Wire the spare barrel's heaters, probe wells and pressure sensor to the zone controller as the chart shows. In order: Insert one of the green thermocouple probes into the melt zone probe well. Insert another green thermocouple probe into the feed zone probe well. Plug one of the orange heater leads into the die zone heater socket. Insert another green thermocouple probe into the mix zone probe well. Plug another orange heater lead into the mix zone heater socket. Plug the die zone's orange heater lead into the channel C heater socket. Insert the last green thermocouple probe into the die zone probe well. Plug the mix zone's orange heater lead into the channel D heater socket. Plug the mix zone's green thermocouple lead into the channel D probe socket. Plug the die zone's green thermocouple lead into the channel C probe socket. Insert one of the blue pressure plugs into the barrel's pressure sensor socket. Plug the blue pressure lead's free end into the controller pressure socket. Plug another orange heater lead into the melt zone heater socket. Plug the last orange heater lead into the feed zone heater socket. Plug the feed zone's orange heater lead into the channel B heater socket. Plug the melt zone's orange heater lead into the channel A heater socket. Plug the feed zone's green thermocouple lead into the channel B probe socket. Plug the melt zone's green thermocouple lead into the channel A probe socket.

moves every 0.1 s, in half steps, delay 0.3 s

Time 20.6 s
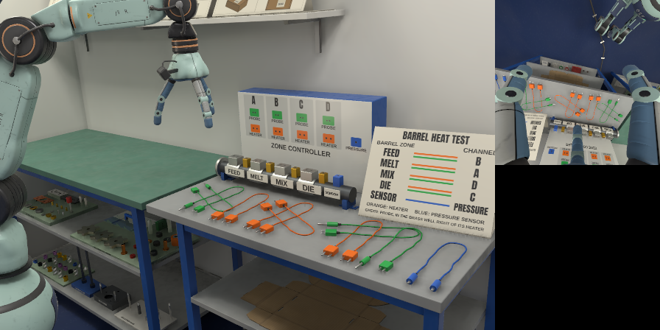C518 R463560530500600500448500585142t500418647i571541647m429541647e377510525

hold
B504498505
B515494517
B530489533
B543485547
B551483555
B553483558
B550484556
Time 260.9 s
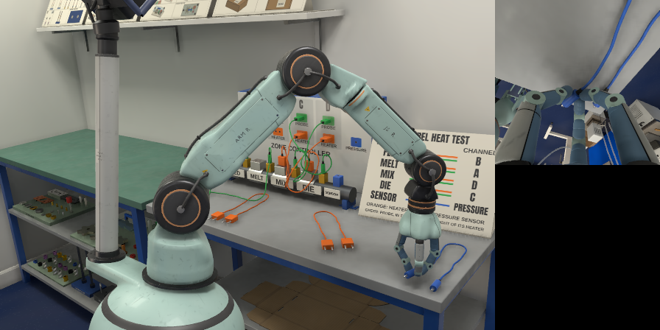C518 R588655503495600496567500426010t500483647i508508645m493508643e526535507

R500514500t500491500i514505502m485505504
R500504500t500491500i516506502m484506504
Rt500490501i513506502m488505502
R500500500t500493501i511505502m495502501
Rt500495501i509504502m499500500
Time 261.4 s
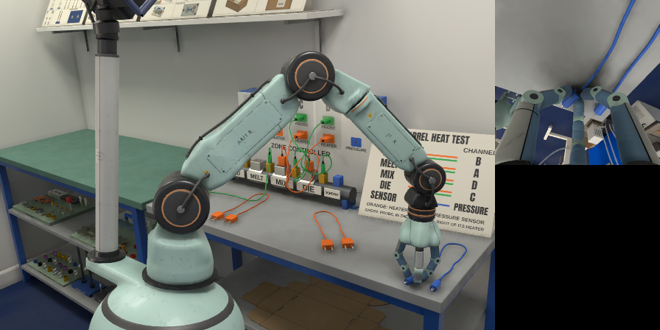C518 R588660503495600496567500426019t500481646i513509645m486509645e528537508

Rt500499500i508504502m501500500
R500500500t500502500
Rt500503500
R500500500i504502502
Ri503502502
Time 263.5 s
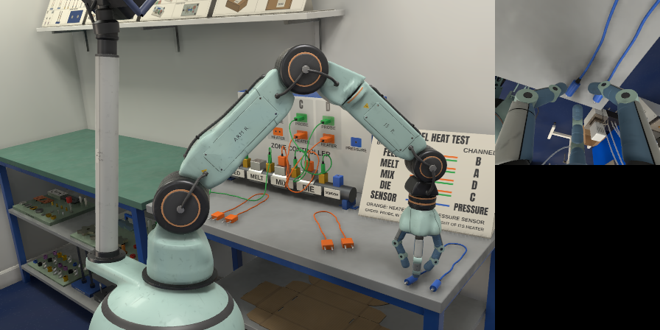C518 R588654503495600496563500423039t500473647i524514646m477514647e525534507

R500510500
R500504500t500506500i496498500m505497500
R500502500t500505500i496498500m505497500
R500504500t500505500i496498500m505498500
Rt500506500i496498500m505497500
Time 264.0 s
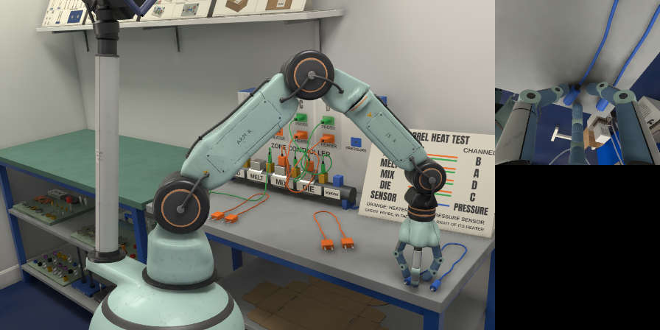C518 R588659502494600496561500421029t500478647i520512646m480511647e527537507

R500504500t500500499i496498500m500500499
R500506500t500499499i496498500m499500499
R500508500i496498500
R497508500500500500500i497498501
Rt500506498i495497498m507495497
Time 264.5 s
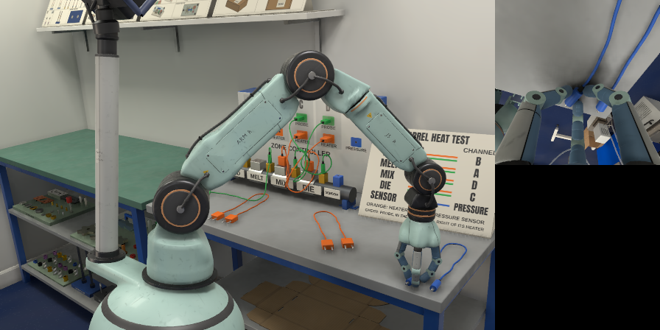C518 R588659502495600496561500421021t500481647i515509646m483510647e527537507

Rt500512495i489493493m516491492
R498506499t500517492i483489488m520488488
R500502497t500516492m515489491
R501498498i486488490m508490494
R500490500t500517492i488488491m504490496
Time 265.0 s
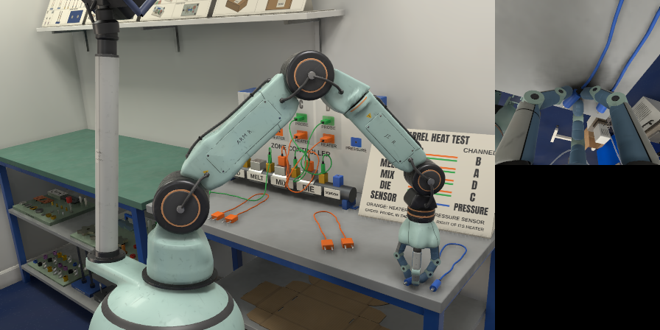C518 R588660502495600496561500421011t500483645i509507644m492508643e527537507

R500482500t500511495i492493495m505493497
R500476500
R500478500t500512495
R500486500i491493494
hold
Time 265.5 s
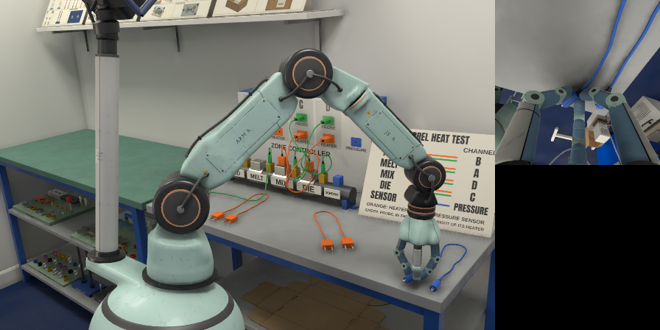C518 R588656502495600496561500421010t500482646i508507644m494507643e526535507

hold
hold
R500510500
R500522500t500509496i493494496m504495497
R500526500t500503499i498498499m501498499
R500522500t500499500i501501500m499501500
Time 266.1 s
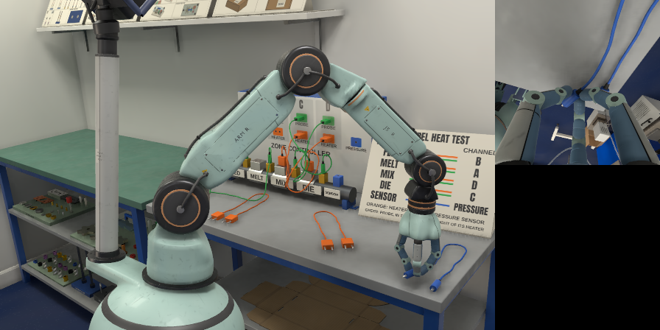C518 R588655502495600496561500421010t500482646i508507644m494507643e525535507

R500512500t500497500i503502500m497501500
Rt500495500i504502500m495502501
Rt500490500i512505501m487505502
R500500500t500489500i511504502m485505503
Rt500490500m490503502
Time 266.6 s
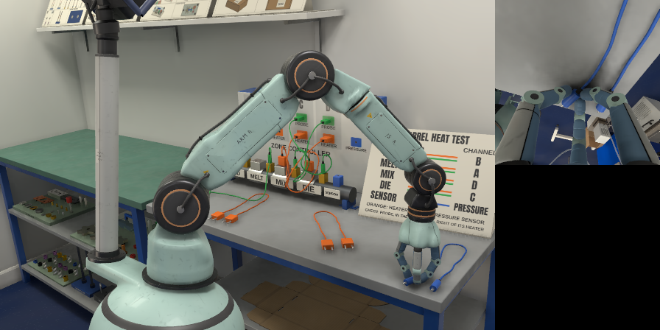C518 R588659502495600496561500421013t500481647i510509644m493509643e527537507

Rt500495500i505502501
R500498500t500502500i505502501m498500501
Rt500505501i505502502
R500498500t500504500i503501501
R500498500t500502500
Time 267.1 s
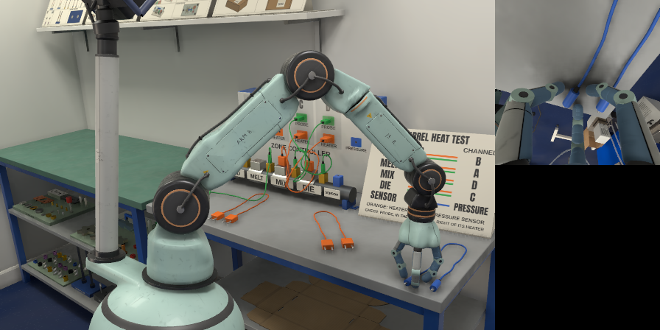C518 R588659502495600496561500421038t500468646i520512645m478513646e527537507

R500498500
R500494500i500499500
R500478500i499499500
R502462501
R502460501
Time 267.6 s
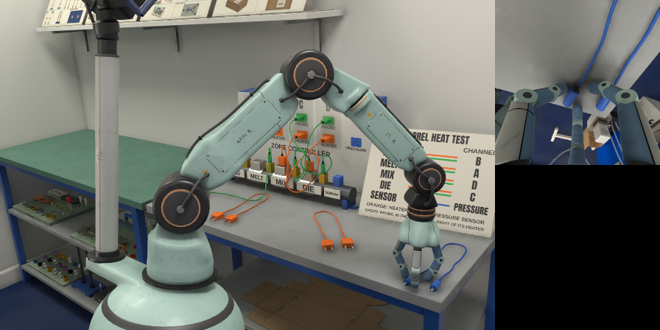C518 R588659502495600496561500421038t500473646i524514647m477513646e527536507

R500466500
R500480500
hold
hold
hold
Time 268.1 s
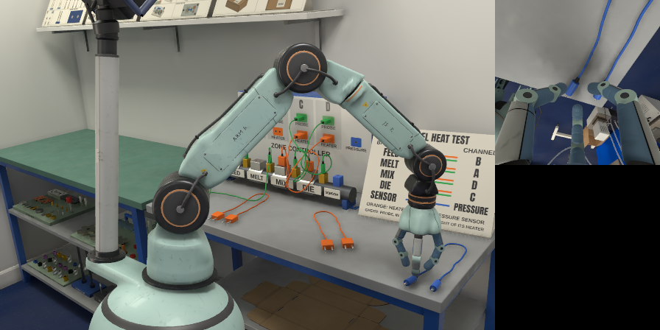C518 R588650502495600496561500421038t500473646i523513647m477513646e523532507

R497512500
R496526499500498500500
R495534496
R495536496499498502500
R498528499
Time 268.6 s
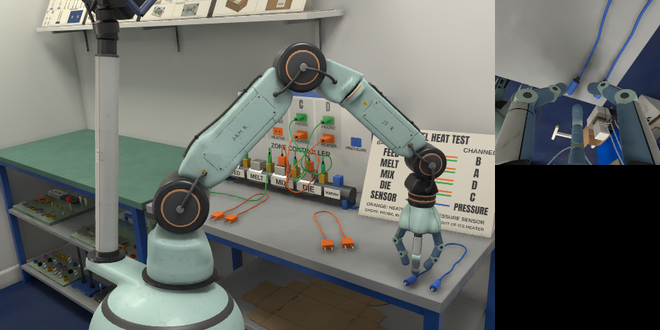C518 R588651502495600496561500421038t500473646i523513647m477513646e523532507

R500518500t500505500i495498500m504498500
R500510500
R500506500t500505500i495497500m504498500
Rt500505500i495497500m504498500
R500502500t500505500i496497500m504498500
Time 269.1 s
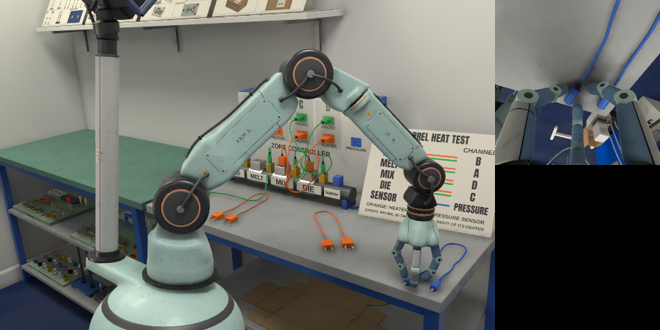C518 R587659502494600495562500422033t500476647i521512647m479512646e527536507

R500504500t500505500i496497500m504498500
R500506500t500499500i496497500m501499500
R500506500t500499500i498499500m499500500
R498508499500500500500t500507497i493496497m508495496
Rt500515493i487492492m516490491
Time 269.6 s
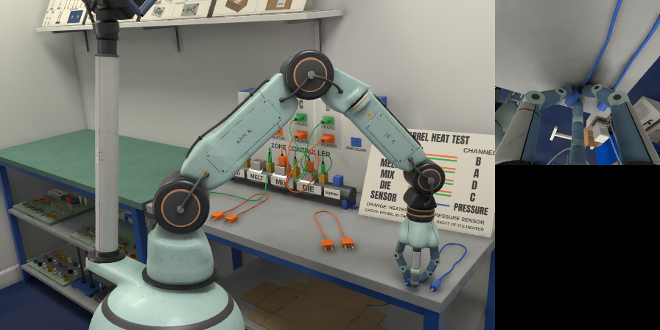C518 R587659502494600496562500422020t500482647i514508646m484510647e527536507

R498508499t500519491i482489488m520488488
Ri484488488m514489491
Ri486487489m508490494
R501504498i487487490m505489496
R501500498i487486490
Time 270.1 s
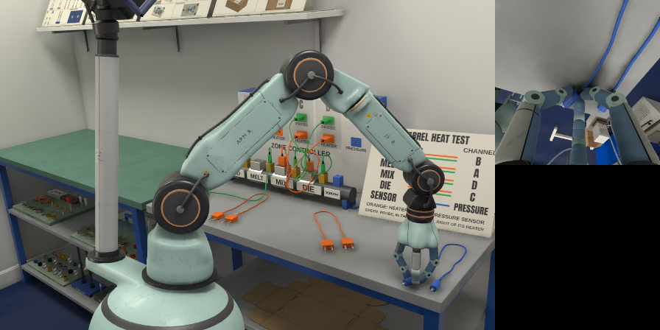C518 R587660502494600496562500422010t500483646i509508644m494508642e527537507

R498490499i485489489m511490492
R498482499
R500478500t500513494i491492494m506493496
R500478500
R500486500
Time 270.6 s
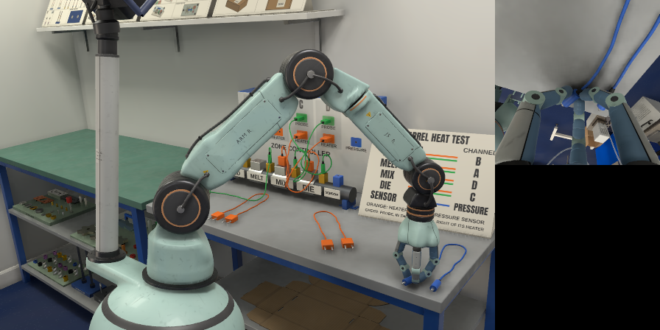C518 R587658502494600496562500422009t500483646i508508644m493508643e526535507

hold
hold
R492488509500498500500
R482474521501494498500
R465454538507490498500
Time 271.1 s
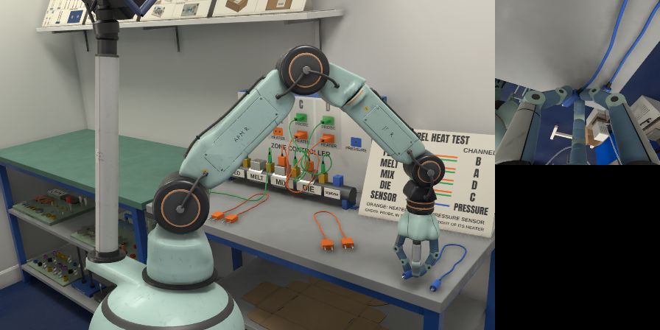C518 R587655502494600496562500422010t500483646i508508644m493508643e525534507

R453442552513486500500
R447436565519482503500t500514494i490491493m507492495
R445438574526478504500t500516492i488490491m509491493
R447444581533474505500t500517492i486489490m511490492
R448448585537472506500t500518491i485488489m512490491
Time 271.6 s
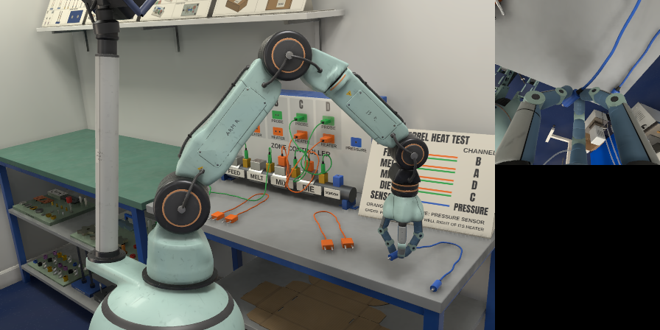C518 R579644511496600501569504428010t500483646i508508644m493508643e516526509

R454454587541472504500
R457458593546470502500
R459464597550468500500
R462468599552468497500
R465472602554470496500
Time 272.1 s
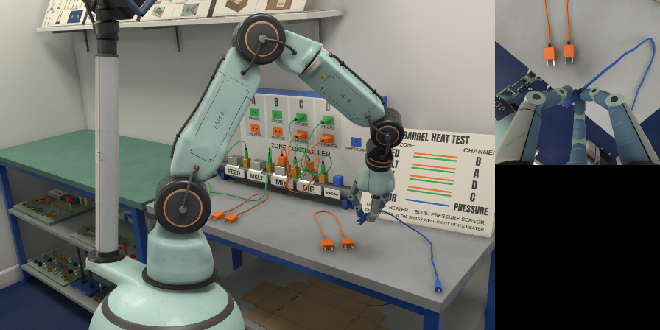C518 R564628537488593535585527455009t500483646i508508644m494508643e502517510

R471474604556470493500
R476480608557472491500
R480486606557476489500
R486490609557478486500m510489492
R493494613555482482500
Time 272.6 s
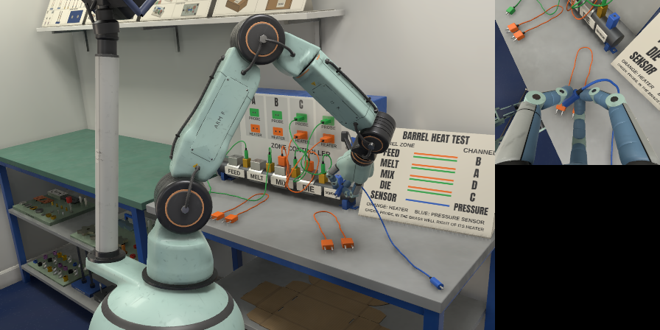C518 R555621563479572566594534492009t500483646i508508644m494508643e503518512

R500498613552486479500
R506504613549488479500
R516512611546490477500
R525516609544494477500
R532520601538494477500
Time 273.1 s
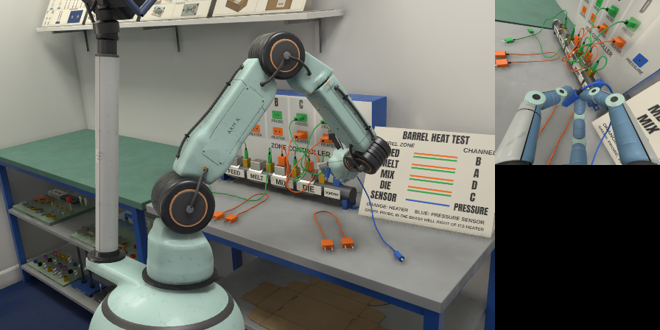C518 R553618597474535590596512524009t500483646i508508644m494508643e515530523

R537524589528494479500
R538524575520496483500
R536522560515496486500
R529518540509498489500
R518512526505500494500
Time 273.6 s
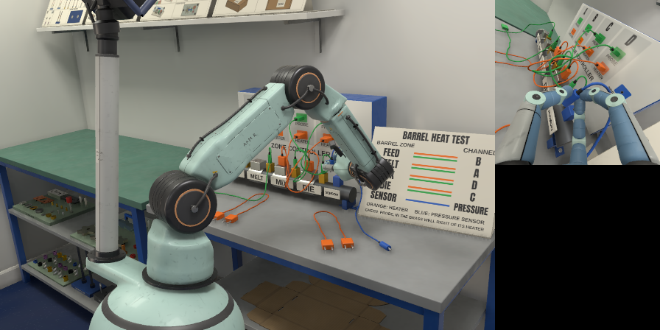C518 R561622620472514595594487530009t500483646i508508644m494508643e525547534

R508506512t500516492i489490492m507490494
Rt500513493i492491494m504492496
hold
hold
R503506500500500497500
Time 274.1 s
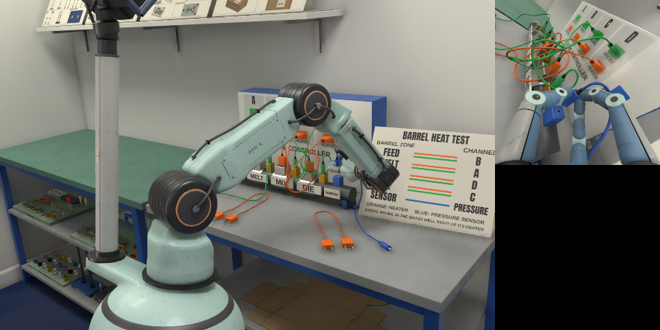C518 R566625628471511595593479531009t500483646i508508644m494508643e529558539

R504512498501500496500
R504516498501500496500
R503518500501500496500
R502516501t500513494i491492494m506493496
R502514501
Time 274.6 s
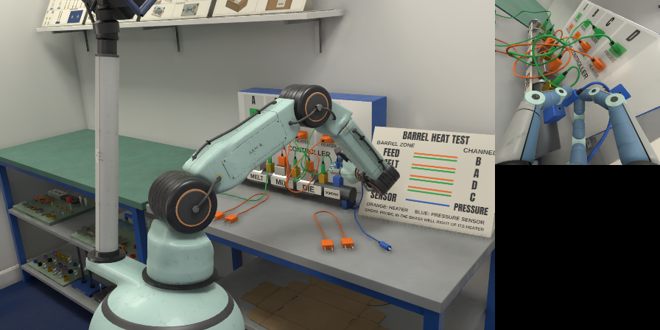C518 R567628628471511595592477531010t500483646i508508644m493507643e530560540

Rt500514493i490491493m507493495
Rt500516492i488490491m509491494
Rt500518491i486488489m510490492
Ri485488489m511490492
Rt500521489i481486486m515488489
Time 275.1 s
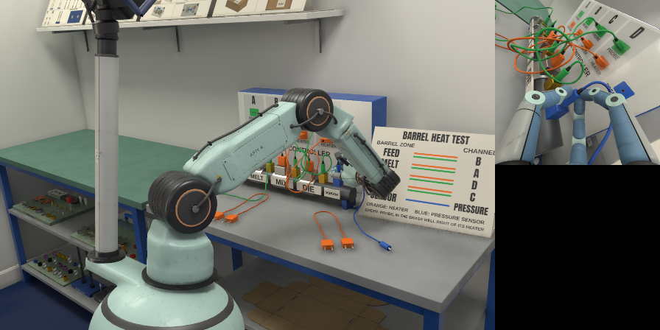C518 R567630628471511595592476531009t500483646i508508644m494507642e530561540

Rt500527484i475482478m521484481
Rt500528483i474482477m522483480
Rt500528483m522483480
R500506500i474481477
R500512500
R502520501
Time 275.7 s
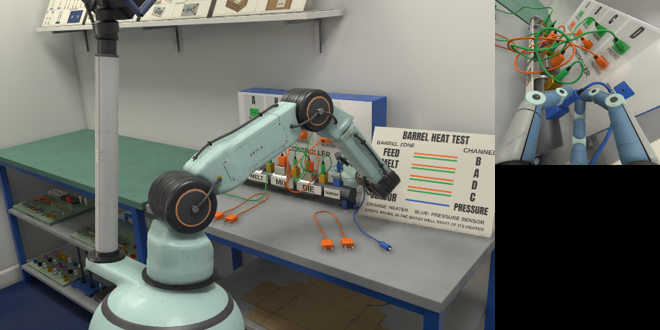C518 R567630628471511595592476531008t500484646i507508644m495508642e530561540

R502526501
R500530503
hold
hold
R502516501
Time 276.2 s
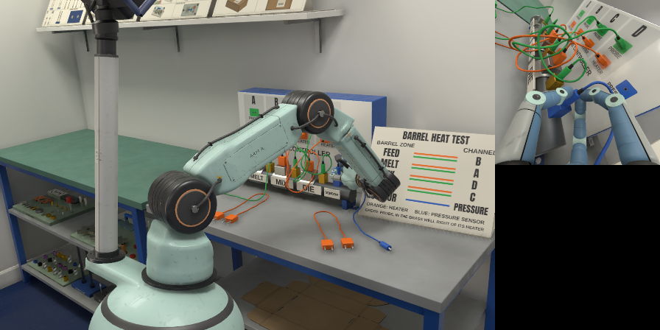C518 R567632628471510595592475531009t500484646i508508644m496508642e531563540

R502510501
R502508501
hold
hold
R502504501
R502500501
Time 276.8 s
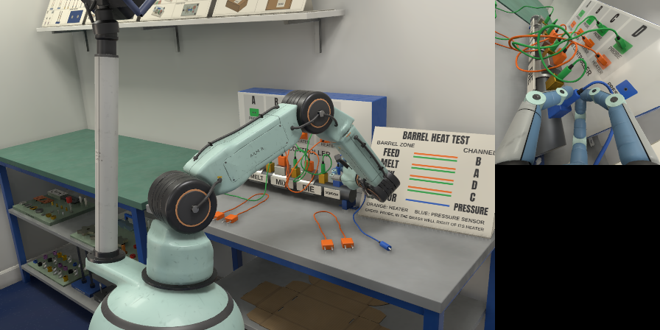C518 R567631628471510595592476531008t500484646i508508644m496508642e531563540

hold
Rt500522488i480485484m517486486
R502504501t500508497i493495496m506495496
Rt500499500i501500500m499501500
Rt500497500i502501500m497502500
Rt500496499i504502500m496503500
Rt500490499i513505501m486505503
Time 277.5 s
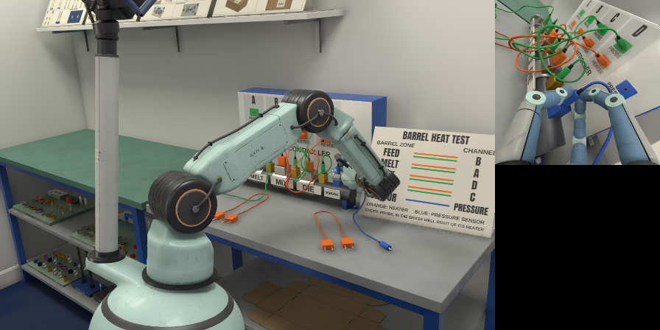C518 R567631628471511595592476531009t500483647i507508644m495508642e531562540

R500500500t500490499i516506501m486504503
Rt500495500i511503501m488502503
Rt500500501i504501501
Ri502500501
hold
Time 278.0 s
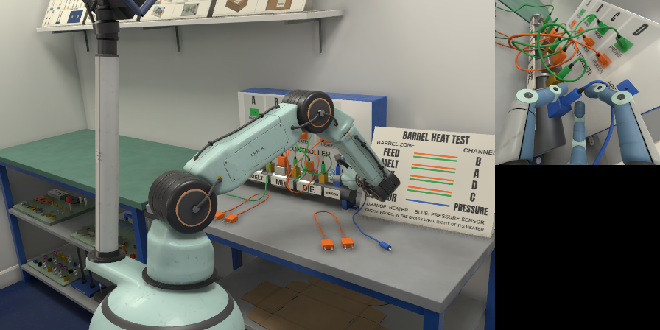C518 R567632628471511595592476531035t500471646i521513645m482513645e531562540

Rt500501500i502501501m499500501
hold
Ri501501501m499500500
R502498491
R507498480
R514496459
R519494438
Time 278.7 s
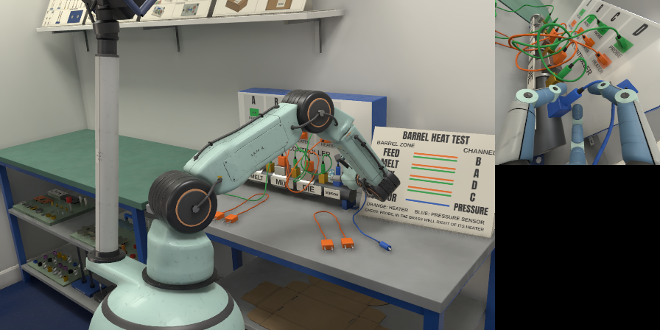C518 R567632628471511595592476531037t500473647i523513647m477513647e531562540

R526492417494502500500i499500500
R531492405487504502500
R533490397476500500500
R534490390463494497500
R535490388447490491500
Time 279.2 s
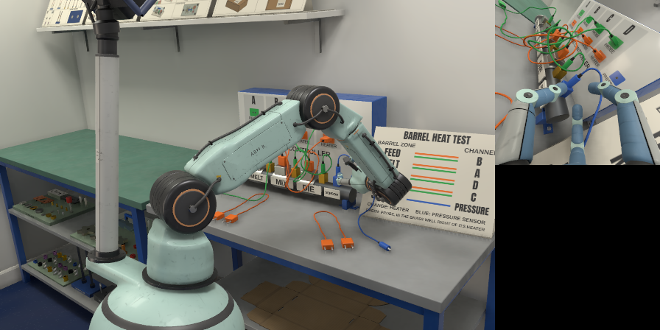C518 R573630610473515595593478530038t500473647i523514647m477513646e533557531

R537490389435488486500
R537490392428488480500
R536492397425490477500
R536490399421496475500
R536490399421498472500
